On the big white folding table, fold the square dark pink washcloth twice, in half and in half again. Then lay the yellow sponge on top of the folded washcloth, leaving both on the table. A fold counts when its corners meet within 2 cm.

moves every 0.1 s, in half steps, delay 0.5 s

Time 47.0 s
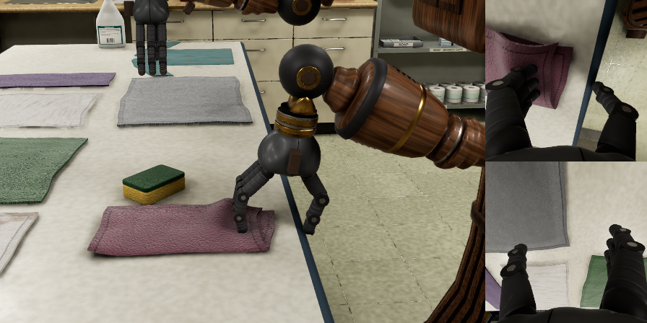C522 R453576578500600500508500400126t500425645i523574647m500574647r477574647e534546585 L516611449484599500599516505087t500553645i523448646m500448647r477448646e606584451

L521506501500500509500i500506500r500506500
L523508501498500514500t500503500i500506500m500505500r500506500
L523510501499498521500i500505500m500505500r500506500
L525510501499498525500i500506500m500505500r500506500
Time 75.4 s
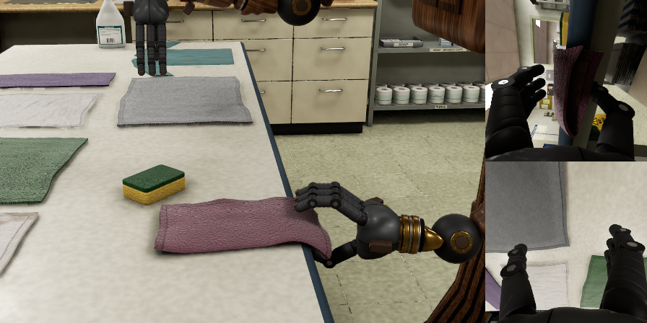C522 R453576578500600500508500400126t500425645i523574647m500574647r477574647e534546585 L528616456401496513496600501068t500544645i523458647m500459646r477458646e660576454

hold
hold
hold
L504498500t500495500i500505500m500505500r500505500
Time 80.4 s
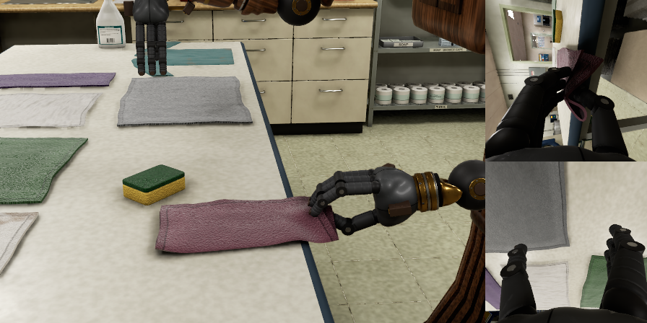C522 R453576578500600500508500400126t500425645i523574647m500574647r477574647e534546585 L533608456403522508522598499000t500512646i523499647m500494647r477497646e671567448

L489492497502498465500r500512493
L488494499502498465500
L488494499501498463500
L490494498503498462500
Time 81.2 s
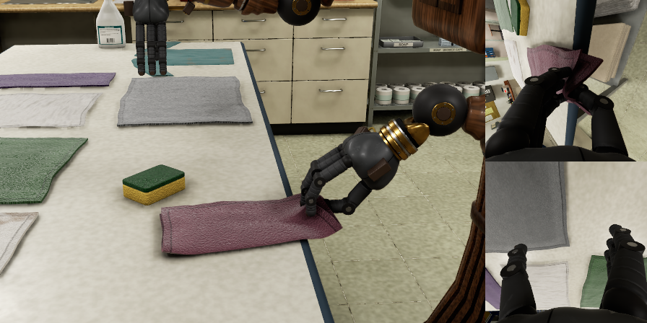C522 R453576578500600500508500400126t500425645i523574647m500574647r477574647e534546585 L530606456426567503567574502000t500511645i523500646m500494647r477502644e660572441

L491496500502500474500
L493498499502498481500
L497498499501498488500
L500498500499500494500
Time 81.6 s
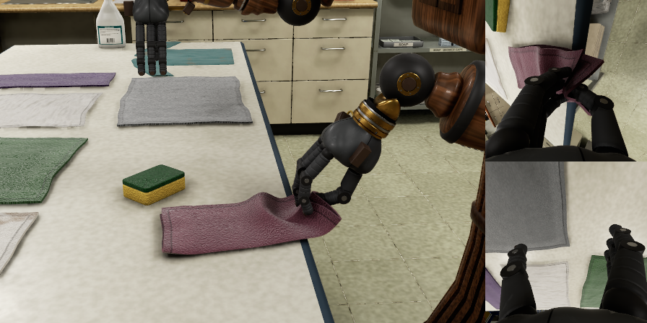C522 R453576578500600500508500400126t500425645i523574647m500574647r477574647e534546585 L528605456445584504584554504000t500511645i523500646m500494647r477503644e644578440

hold
hold
hold
hold
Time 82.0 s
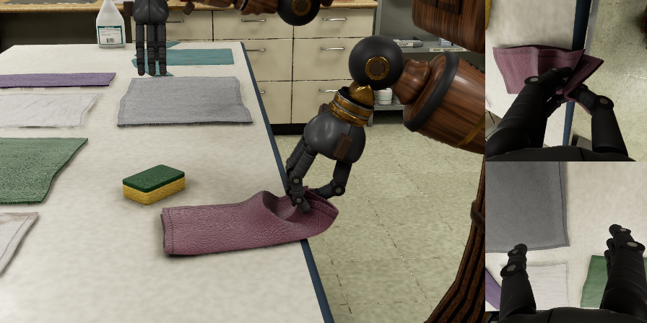C522 R453576578500600500508500400126t500425645i523574647m500574647r477574647e534546585 L526604456460592505592539505000t500510645i523500646m500493647r477504643e630582442

L502500499
L502502499
L502502499
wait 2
L500500500501500502500
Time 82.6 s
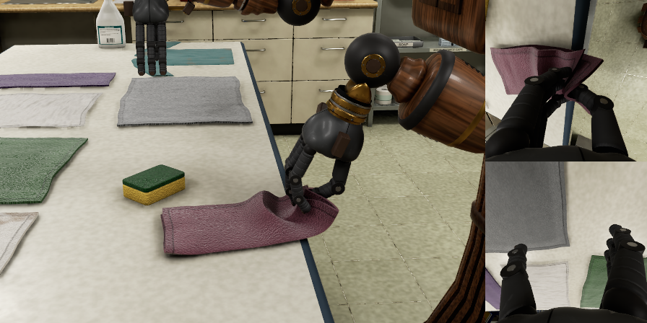C522 R453576578500600500508500400126t500425645i523574647m500574647r477574647e534546585 L526604456462592505592538505000t500510645i523500646m500493647r477505643e628582443

Lt500476486i500509495m500512493r500501498
L499498498500500504500t500496495i500491499m500497497r500485502
L497498499t500512499i500484500m500485499r500475503
L496498500500500504500t500517500i500478501m500484500
L494496501500500504500t500518501i500478501m500486500r500475503
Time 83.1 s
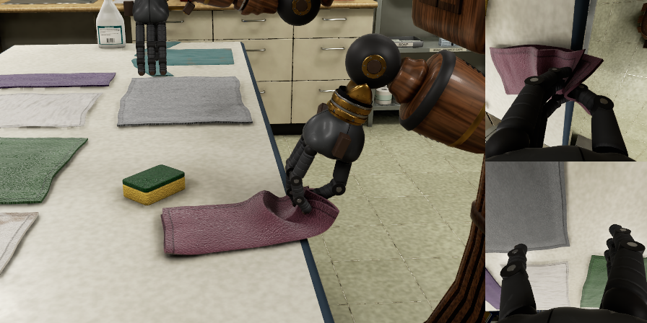C522 R453576578500600500508500400126t500425645i523574647m500574647r477574647e534546585 L527604456462592505592538505000t500510645i523500646m500493647r477505643e628582443

L496496500498500505500t500511501i500488501m500493500r500487502
L496496500498500505500t500504500m500498500r500495501
L497496499500500504500i500501500m500501500
L497496499500498504500t500499500i500501500
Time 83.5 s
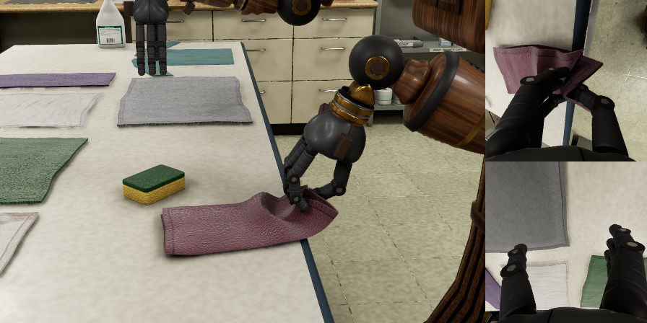C522 R453576578500600500508500400126t500425645i523574647m500574647r477574647e534546585 L526604455459591505591540505007t500511644i523493645m500487647r477496644e629582442

L497496499500500504500
L497496499500500504500
hold
hold
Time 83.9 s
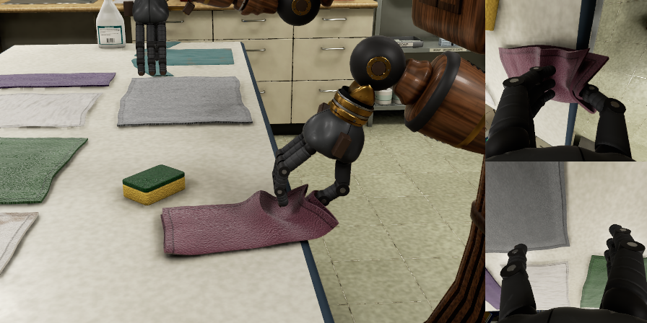C522 R453576578500600500508500400126t500425645i523574647m500574647r477574647e534546585 L525603455456590505590544505034t500527645i523475647m500475647r477474647e630582442

hold
hold
L501504502500500496500t500499500m500501500r500501500
L501506502498500492500t500495498i500503499m500503499r500503499
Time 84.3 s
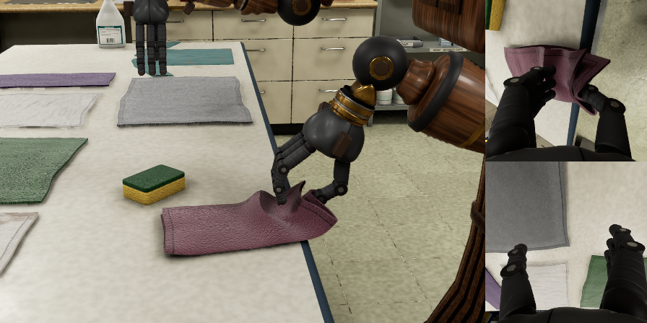C522 R453576578500600500508500400126t500425645i523574647m500574647r477574647e534546585 L524603455453588505588547505033t500526645i523476647m500476647r477476647e631581441

L501510502497498486500t500498500i500501500m500501500r500502500
L503514501498498479500t500494498i500503499m500503499r500504499
L504516503497498477500t500491498i500505499m500505499r500505499
L504516503495498478500t500501500i500500501m500500501r500499500
L502510504498500483500t500503502i500499501m500499501
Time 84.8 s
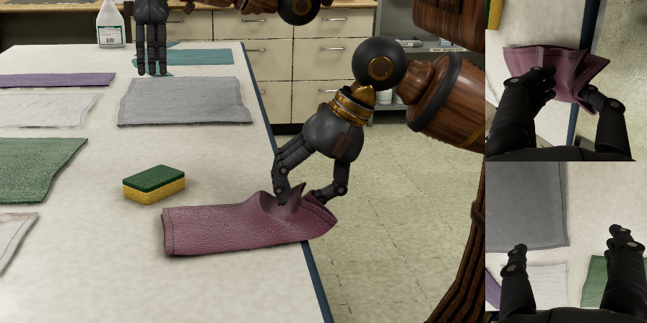C522 R453576578500600500508500400126t500425645i523574647m500574647r477574647e534546585 L524603455455589505589545505032t500526645i523476647m500476647r477476647e631581442

L501506502499500489500t500505502m500497501r500497501
hold
L502500499499500498500
hold
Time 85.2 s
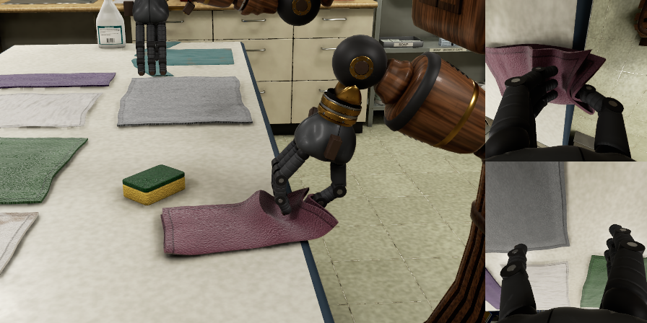C522 R453576578500600500508500400126t500425645i523574647m500574647r477574647e534546585 L525607456468595502595531506022t500519643i523479646m500480646r477480646e623584449

hold
L503500501t500496500i500504500m500505500r500505500
L504500500t500495500i500505500
L506500499499500503500t500495500i500505500m500505500r500505500
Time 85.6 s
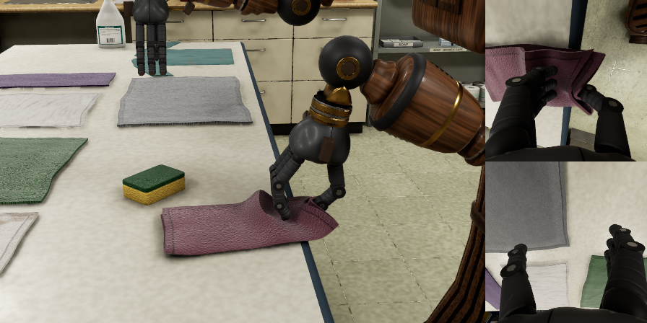C522 R453576578500600500508500400126t500425645i523574647m500574647r477574647e534546585 L525608456475597501597525505028t500523645i523478647m500478647r477477647e619585453

L507498501500500504500t500495500i500505500m500506500r500506500
L507496501499500507500t500495500i500505500m500506500r500505500
L507498501499500507500t500495500i500505500m500506500r500506500
L507498501499500507500t500495500i500505500m500506500r500506500
L504498500499500507500t500495500i500505500m500506500r500506500
L504500500501500506500t500495500i500505500m500506500r500506500
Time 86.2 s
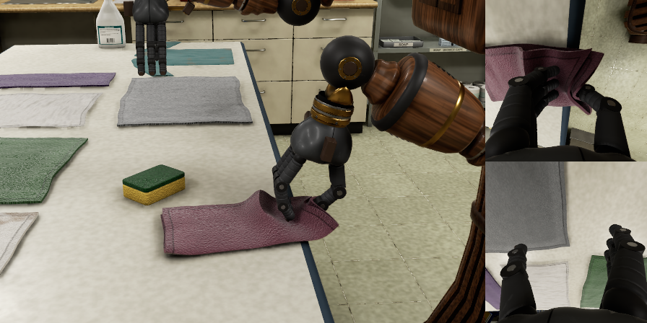C522 R453576578500600500508500400126t500425645i523574647m500574647r477574647e534546585 L526608456475597501597525505021t500520645i523482647m500482647r477481647e620585453

L504498500501500506500t500494500i500506500m500507499r500506500
L503498501500500504500i500506500m500508499r500506500
Lt500498499i500507499m500506498r500506499
L500500500i500508499m500504498r500506500
